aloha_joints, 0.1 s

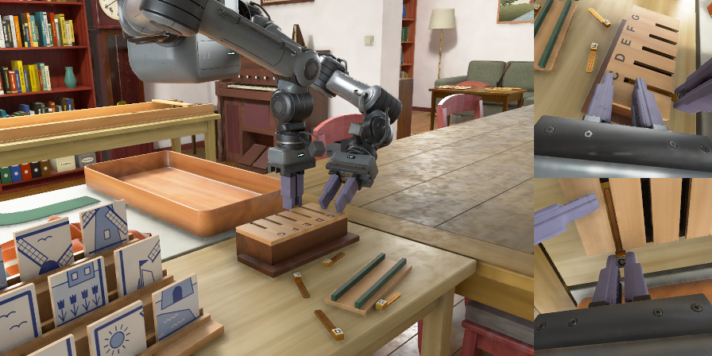R joints 96 49 -119 120 -67 -8 2, 385 -249 62, 0 -1 -100, -41 -91 0, 11. L joints 60 -8 -75 47 -52 16 -151, 476 -262 76, -20 -82 -54, -97 24 0, 27. Torso joints 389. Base. Camera 751 -1205 398, -39 88 -26, 92 40 -2
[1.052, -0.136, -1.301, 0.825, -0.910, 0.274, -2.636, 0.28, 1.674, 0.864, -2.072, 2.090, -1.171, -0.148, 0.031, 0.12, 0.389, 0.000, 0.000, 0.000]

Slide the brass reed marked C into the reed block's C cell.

[1.041, -0.142, -1.329, 0.808, -0.910, 0.242, -2.640, 0.28, 1.679, 0.863, -2.071, 2.076, -1.172, -0.163, 0.024, 0.00, 0.388, 0.000, 0.000, 0.000]
